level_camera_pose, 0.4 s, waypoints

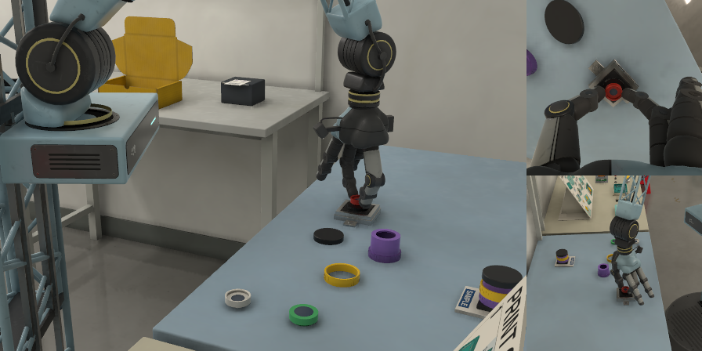R 192 456 1220, 0 100 1, -34 -1 94, 27, tips 0 -28 176, 30 113 167, 0 23 178, -30 113 167. Camera 507, 0 33 94, 100 -1 0
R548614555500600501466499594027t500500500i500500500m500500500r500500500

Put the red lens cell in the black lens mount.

R548615555500600501466499594026i500501499r500501499
